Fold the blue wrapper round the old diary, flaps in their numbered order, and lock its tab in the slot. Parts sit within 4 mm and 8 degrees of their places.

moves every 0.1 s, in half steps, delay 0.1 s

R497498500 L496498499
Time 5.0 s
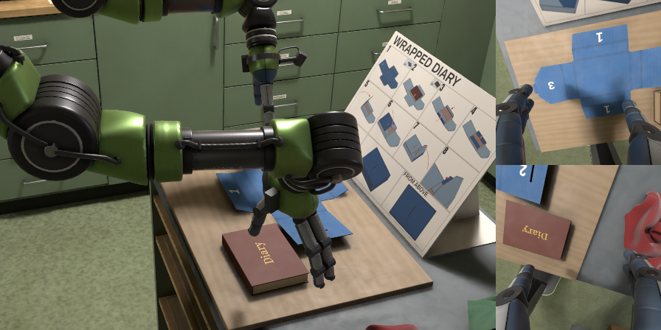C532 R517667457503600506569502428126t500425646i512574647m488574647e442600430 L511663562509600502508501400126t500575645i512426647m488426647e422595552

R497492500 L496492499
R497480500e507476501 L496480499e506474502
R498464499e507460501 L497464500e507458501
R497456497e507448501 L498456499e509446502
R496464499e507456501 L496462499e507454501
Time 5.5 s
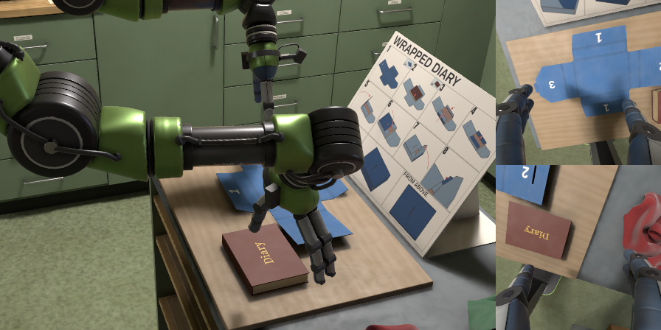C532 R518664457503600506569502428126t500425646i512574647m488574647e442598430 L511661562509600502508501400126t500575645i512426647m488426647e422593552

R496478499
hold
hold
hold
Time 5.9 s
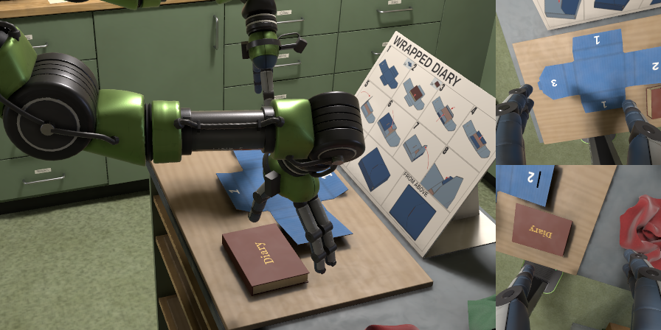C532 R517660457503600506569502428126t500425646i512574647m488574647e442593430 L511656562509600502508501400126t500575645i512426647m488426647e422588552

hold
hold
hold
B504502501
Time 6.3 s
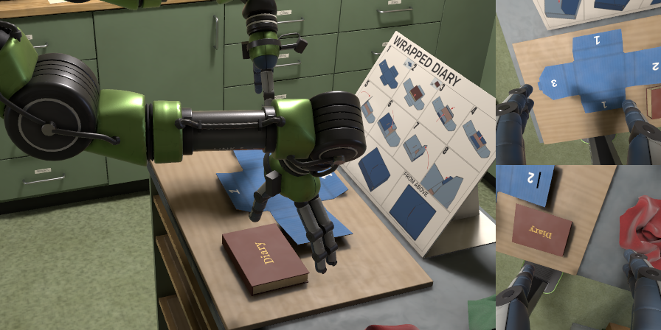C532 R517660457503600506569502428126t500425646i512574647m488574647e442594430 L511656562509600502508501400126t500575645i512426647m488426647e422588552

B512508504
B523515507
B533521510
B539525512
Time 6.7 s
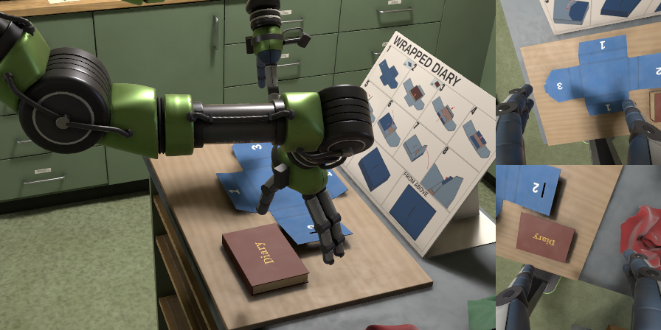C532 R522659463504600506570502429126t500425646i512574647m488574647e447593435 L514655569510600503509502400126t500575645i512426647m488426647e426587557

B542527513
B541527513
B536524512
B528518509
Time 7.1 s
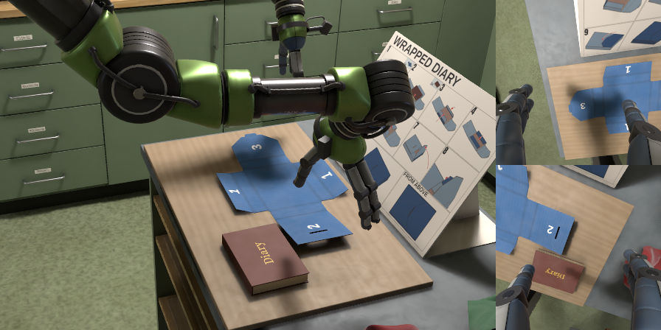C532 R539661487503600506573502431126t500425646i512574647m488574647e462593453 L527657592509600502513501401126t500575645i512426647m488426647e437587574

B518511506
hold
hold
hold
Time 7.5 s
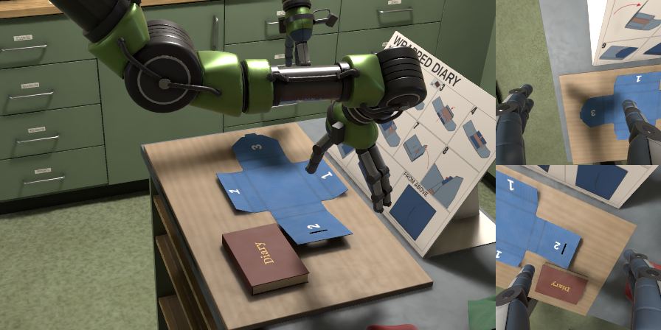C532 R543660495503600506574502432126t500425646i512574647m488574647e469594462 L530657599509600502515501401126t500575645i512426647m488426647e441589582

hold
hold
hold
L500502503
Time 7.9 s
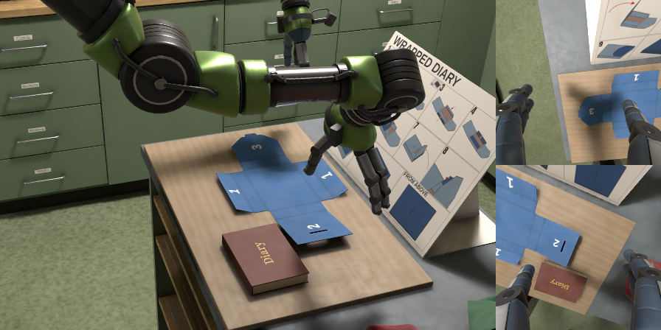C532 R543660493503600506574502432126t500425646i512574647m488574647e469593462 L529656598509600503515501401126t500575645i512426647m488426647e442588582

hold
hold
hold
hold
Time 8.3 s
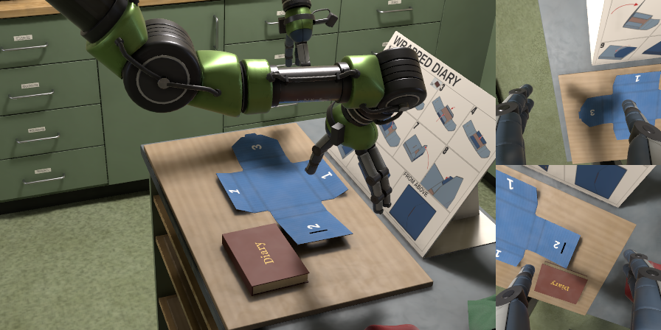C532 R543660494503600506574502432126t500425646i512574647m488574647e469594462 L530657598509600502515501401126t500575645i512426647m488426647e442588582

hold
R497502500501496498500 L497500497
R488522492511482496500 L496508486500502497500
R480544483523464491500 L493516468499506492500
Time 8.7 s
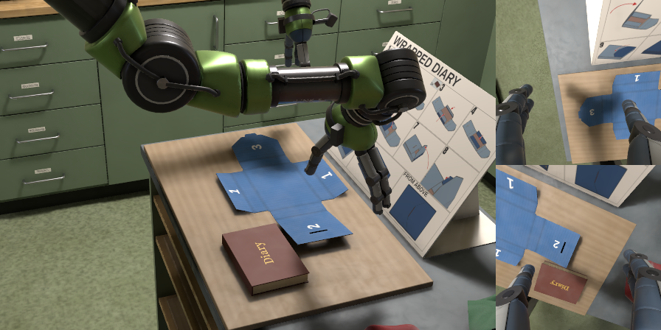C532 R543660494503600507574502433126t500425646i512574647m488574647e469594462 L530657598509600502515501401126t500575645i512426647m488426647e442588582

R471560472532448488500 L488530440499512486500
R466564468536440486500 L482542413500518479500
R462560467537438484500 L475554388499520473500
R458556469537436484500 L471558375499522470500
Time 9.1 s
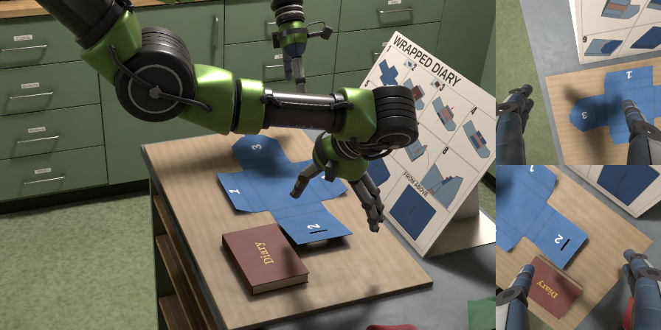C532 R539670490505597525591506458126t500425646i512574647m488574647e468595458 L528662588518598501507500400126t500575645i512426647m488426647e437594578

R451548468536436483500 L466556368499522467500
R444542467536434483500 L463554365500522466500
R438534465537434484500 L465554366502518467500
R432528463536434486500 L471552372503516469500
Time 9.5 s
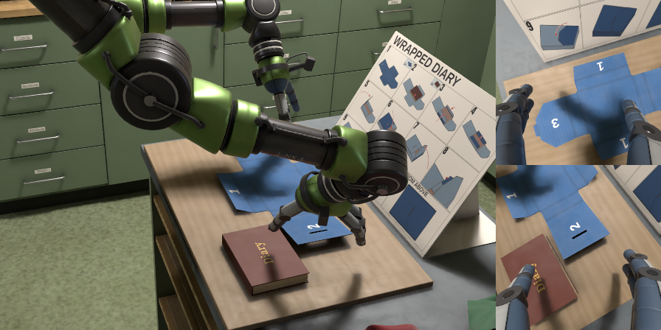C532 R531679485501588547600501496126t500425646i512574647m488574647e468596454 L523672566536593498494500400126t500575645i512426647m488426647e422606567

R435522462532440488500 L478546391504512474500
R442516466528448489500 L485536416504508480500
R461508477517466493500 L491522450503504487500
R477502490508482497500 L496510478501502493500
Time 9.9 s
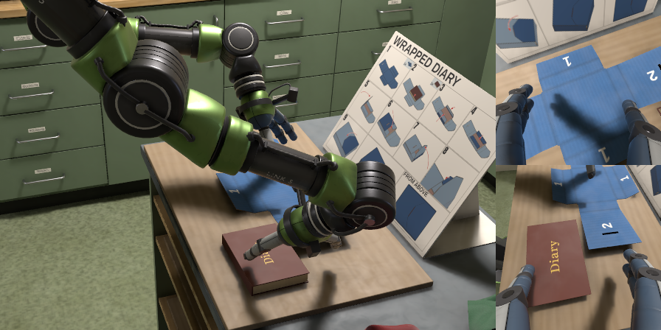C532 R520683479488578561595492529126t500425646i512574647m488574647e467597450 L520679548548588497488504401126t500575645i512426647m488426647e411612560

hold
hold
hold
hold
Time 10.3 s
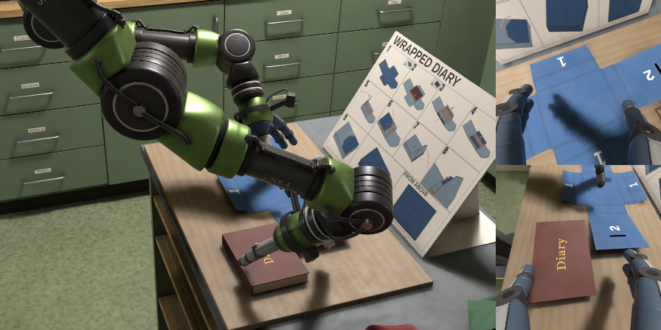C532 R519683479486577562594490533126t500425646i512574647m488574647e466597450 L520680546550586497487504401126t500575645i512426647m488426647e410612559

hold
hold
L497498500
R494494500 L494496500
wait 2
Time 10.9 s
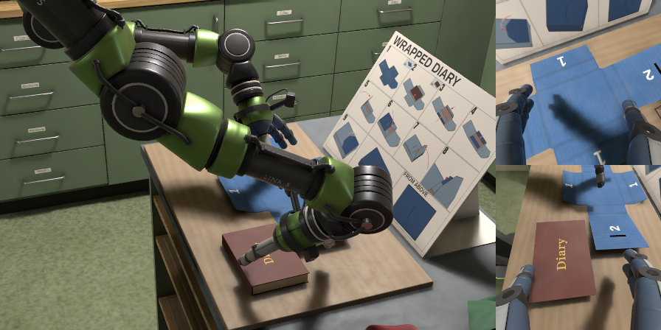C532 R519683479486577562594490533126t500425646i512574647m488574647e466597450 L520680546550587497487504401126t500575645i512426647m488426647e410612559

hold
hold
R482514500493496505500t500504500i500496500m500496500 L503506500500500521500
R470530498486494507500t500504501i500497501m500497501 L507514498502500541500
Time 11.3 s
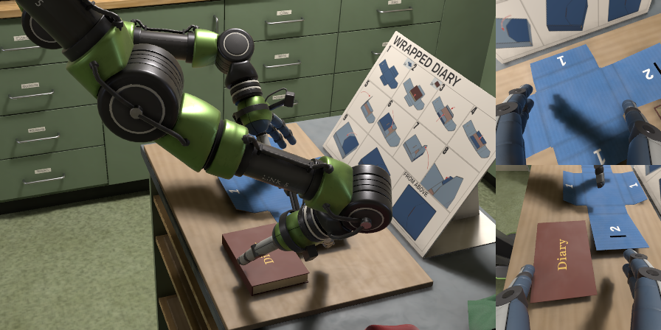C532 R518682478486577562594490533126t500425646i512574647m488573647e465598450 L520680546550587497487504401126t500575645i512426647m488426647e409613559

R465538501481494507500t500514504i500489503m500489503 L513528498502500552500
R470536501479496506500t500502501i500498501m500498501 L510540498502500549500
R480524501483498504500t500510503i500492502m500492502 L503544500501500535500
R487514502489500501500t500508502 L497542500
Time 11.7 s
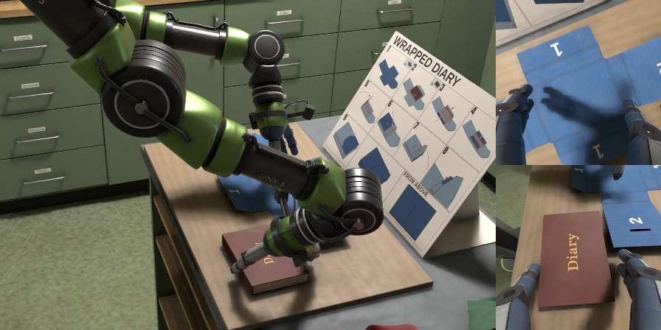C532 R513689478481583553593498537116t500433648i512566649m488566649e466597452 L521686546524597498487502401126t500575645i512426647m488426647e425605559

R490504502t500508501i500494501m500494501 L494534500
Rt500507501i500496501m500495501 L494524500
Rt500506500i500496500m500494500 L497512500
R494500500499500502500t500488496i500509497m500506497
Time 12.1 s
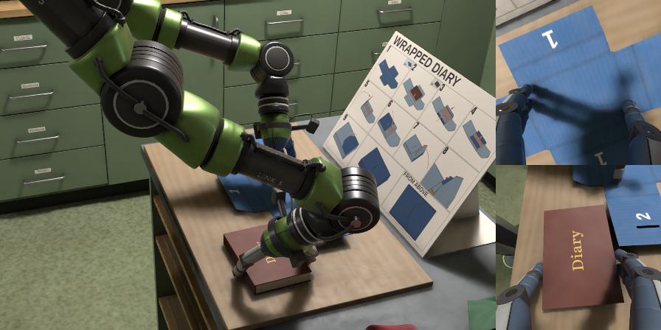C532 R513690478481584550593499537103t500441649i512561650m488563649e465598453 L521691546519598499487501401126t500575645i512426647m488425646e434599560

Rt500485495i500510496m500508497
Ri500509496m500509497
Rt500496499i500503499 Lm500502501
Rt500501500m500501500
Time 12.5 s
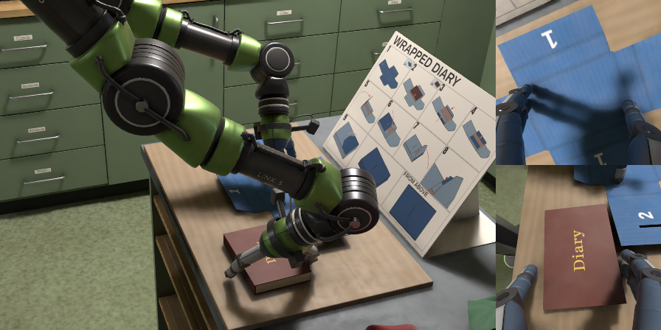C532 R512690478481585550593500537124t500428645i512570646m488570646e466597453 L521692545519598499487502401126t500575645i512426647m488425646e435599559

Ri500499501m500499501
Rt500505500i500495500m500494500 L496504502
R500496503497498497500t500512500i500488500m500487500
R502496504494498498500t500512500i500488500m500488500 Lm500503501
R503498505493498496500t500506500i500498500m500498500
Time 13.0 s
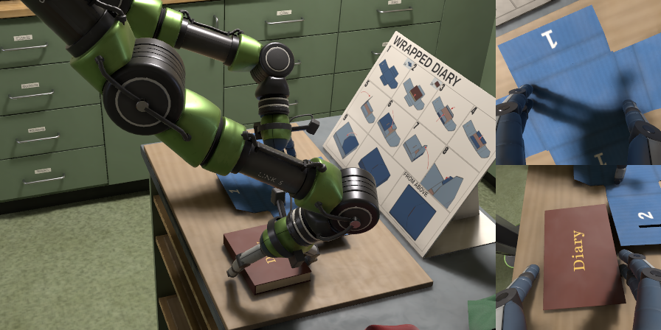C532 R512690478481585549593500537112t500435645i512564647m488564646e466597453 L521692546519598499487502401126t500575645i512426647m488425646e435599559

R502498504493498496500t500505501i500496501m500496501
R502498504494498498500t500517502i500487502m500486502
Rt500530501i500477502m500476502
Rt500530500i500477501m500477501 Lm500503502
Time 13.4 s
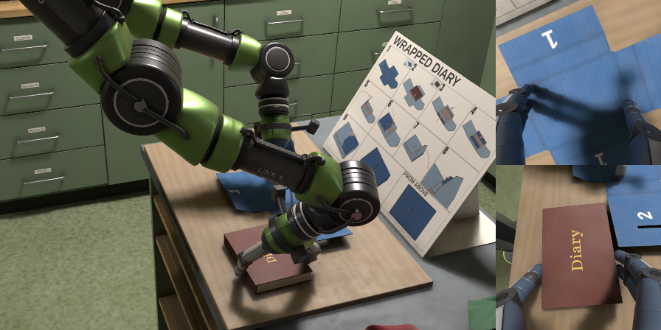C532 R513690479482587546593500538100t500442646i512559647m488559647e465598454 L521692546519598499487502401126t500576645i512426647m488425646e435599559

R500496500501500498500t500532498i500474500m500474500 Lm500504502
R517484502508502494500t500532498 Lt500499501
R534468503516504487500
R541462504519504484500
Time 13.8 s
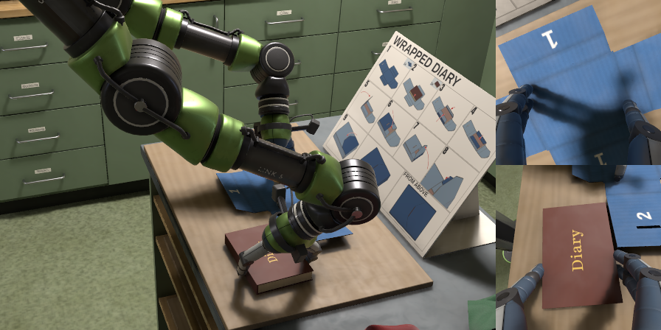C532 R514690479483587546592498538097t500443646i512558647m488558647e465598454 L521692546519598499487502401126t500576645i512426647m488425647e435599559

R536464502516504485500
R523476501510504488500 L494494500
R510486501505502494500 L494486500t500498500
R502492501 L494484500m500504501
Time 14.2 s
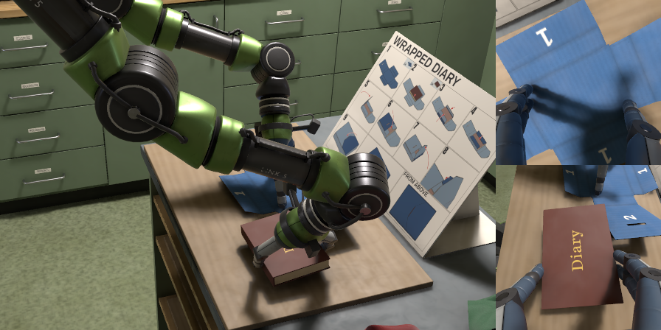C532 R521685479491584554593487535097t500443646i512558647m488558647e463599452 L521691546519598499487502401126t500575646i512426647m488426647e434599559

L496490502t500500499
L494504500m500498499
L490514497
L474514481t500501500m500497499
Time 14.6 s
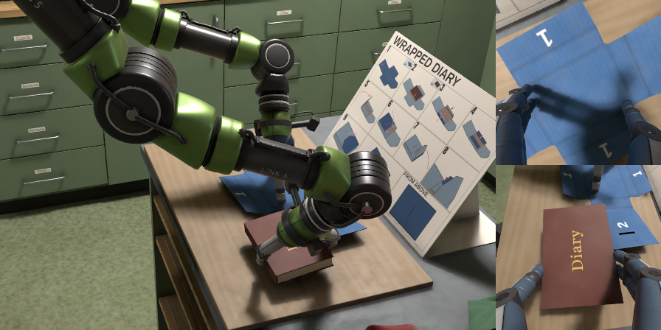C532 R521684479492583555593486535097t500443646i512558647m488558647e463600452 L521690546519598499487501401126t500574645i512426647m488429648e433600559

L456508465500498500500
L438504452
L429504447
L426504442500498500500m500503501
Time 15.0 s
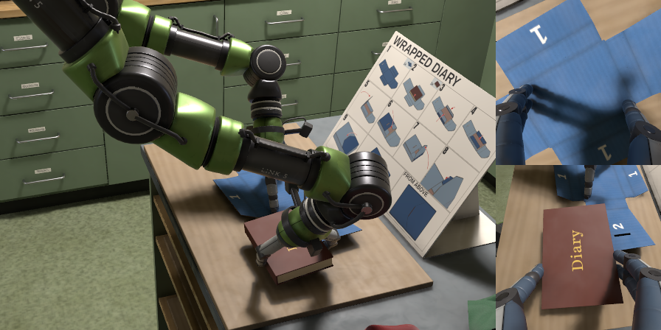C532 R521684479492583555593486535097t500443646i512558647m488558647e463600452 L516692541519598499488502401126t500575645i512426647m488424646e426604557

L426504442
L428504443
L432504447499498502500m500503502
L444504457m500503502
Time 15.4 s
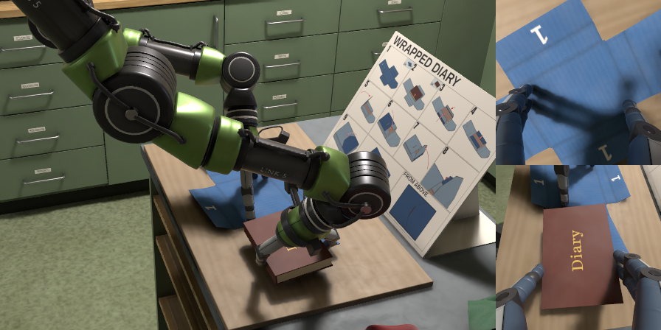C532 R521684479492583555593486535097t500443646i512558647m488558647e463600452 L505692532520598500488502401126t500575645i512426647m488425646e413611554

L460504470m500504502
L475504483
hold
Lm500505502
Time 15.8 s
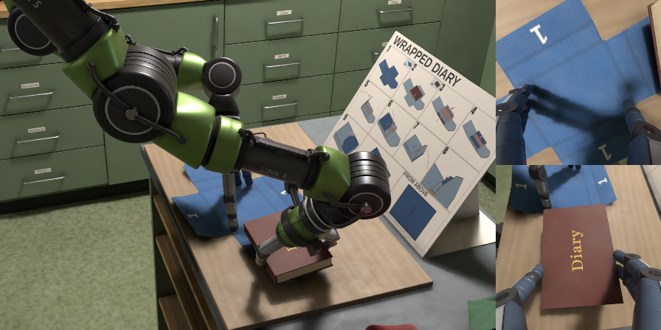C532 R521684479492583555593486535097t500443646i512558647m488558647e463599452 L498692526519598500489502401126t500575645i512426647m488424646e406614553

hold
Lm500506502
hold
L493490502
L492464503498498499500m500507502
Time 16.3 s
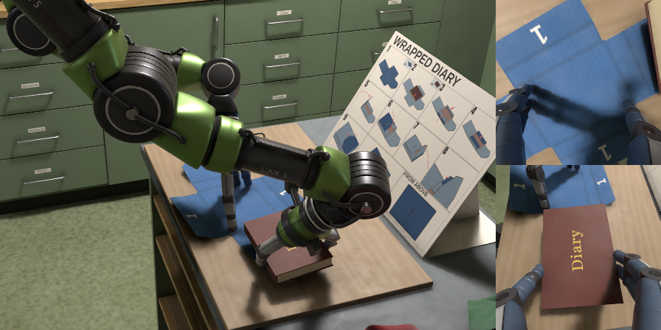C532 R521684479492583555593486535097t500443646i512558647m488558647e463600452 L497692525519598500489502401126t500575645i512426647m488425646e405614553

R508490509501502493500 L486440522502498494500
R520476525502504483500 L474430552505496485500m500499500
R521470550500506479500 L459438584507494480500m500496499
R503474576497504485500 L447454607509492474500m500496499
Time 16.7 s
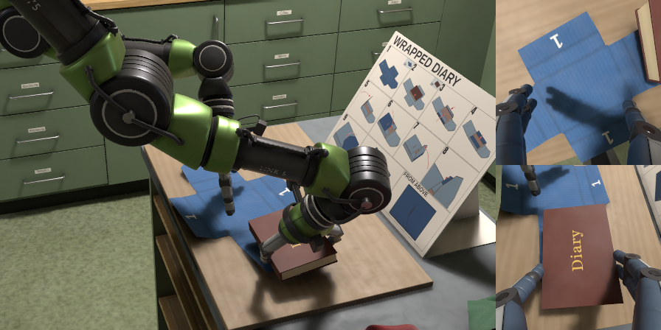C532 R524682481497583555592481534097t500443646i512558647m488558647e462601452 L495683530524597501491503400126t500575645i512426647m488429648e399616554

R476488595495500493500 L442470622512492471500
R455502607495498503500 L440482628513490469500
R441514608494496510500 L441488626513490469500
R434516604494494516500 L442494622513490469500
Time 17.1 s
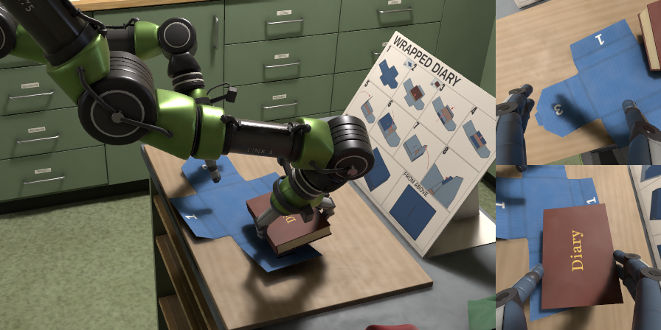C532 R521681497500585552592479534097t500443646i512558647m488558647e456604458 L486677551539592508497510401126t500575645i512426647m488427647e381618556

R429518597493492518500 L451498603512492474500
R429516589491490519500 L463500574510494479500
R432514576491490519500 L476500543508496488500
R439512561493492518500 L489500519
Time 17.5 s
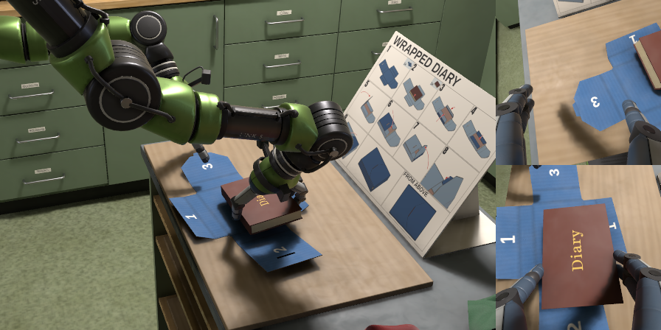C532 R509684514489587548592491539097t500443646i512558647m488558647e455603466 L479677567552584515503516401126t500575645i512426647m488427647e368617554

R453506542495494515500
R473502522 L499498502
hold
hold
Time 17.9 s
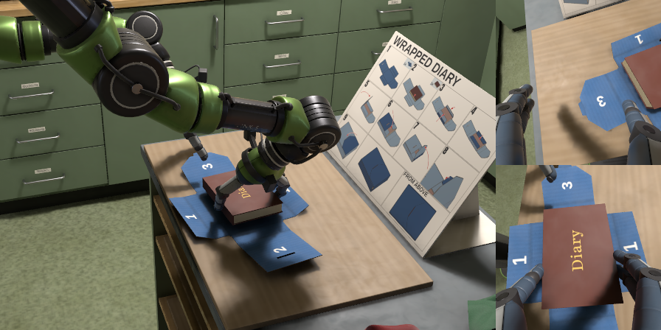C532 R502686521480587544591499542097t500443646i512558647m488558647e457601472 L478677569552584516504517402126t500575645i512426647m488427647e366617553

hold
hold
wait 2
R501498498
hold
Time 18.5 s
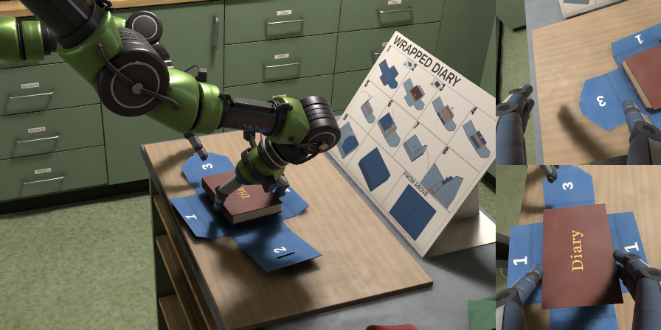C532 R502686521480587545591499542097t500443646i512558647m488558647e457601472 L478677569552584517504517402126t500575645i512426647m488427647e366617553

hold
hold
hold
R494506495499496502500 Lt500491500i500509500m500508500
R491516489499494502500 Lt500488500i500512500m500511500
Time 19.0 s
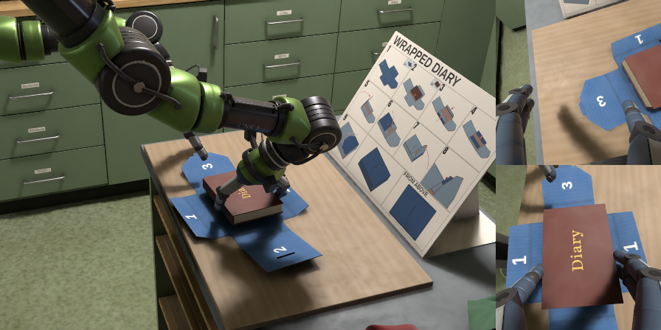C532 R502686521480587545591499542097t500443646i512558647m488558647e457600472 L478677569552584517504517402126t500575645i512426647m488427647e366617553

R491520489499494502500 Lt500489500i500511500m500510500
R492516493 Lt500489499i500511499m500510499
R497508497 Lt500489500i500511500m500510499
Lt500488500i500511500m500510499
